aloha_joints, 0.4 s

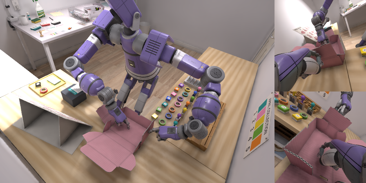R joints 88 11 -93 97 60 -53 2, 364 154 15, -1 -7 -100, 7 100 -7, 0, tips 33 78 94, 29 110 121, 5 40 64, -10 38 59. L joints -30 80 36 92 134 -65 -89, 343 415 88, 0 -18 -98, -41 90 -17, 0, tips 33 -78 94, 29 -110 121, 6 -40 64, -10 -38 58. Torso joints 422. Base. Camera 817 503 838, -63 -35 -69, -56 83 9
[-0.520, 1.398, 0.631, 1.605, 2.342, -1.133, -1.561, 0.00, 0.033, -0.078, 0.094, 0.029, -0.110, 0.121, 0.006, -0.040, 0.064, -0.010, -0.038, 0.058, 1.533, 0.185, -1.619, 1.691, 1.039, -0.926, 0.042, 0.00, 0.033, 0.078, 0.094, 0.029, 0.110, 0.121, 0.005, 0.040, 0.064, -0.010, 0.038, 0.059, 0.422, 0.000, 0.000, 0.000]

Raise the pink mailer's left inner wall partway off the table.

[-0.487, 1.492, 0.616, 1.472, 2.330, -1.249, -1.691, 0.00, 0.033, -0.078, 0.095, 0.029, -0.110, 0.121, 0.006, -0.040, 0.065, -0.010, -0.038, 0.058, 1.537, 0.160, -1.637, 1.661, 1.032, -0.960, 0.054, 0.00, 0.033, 0.078, 0.094, 0.027, 0.106, 0.123, 0.005, 0.040, 0.064, -0.010, 0.038, 0.059, 0.421, 0.000, 0.000, 0.000]
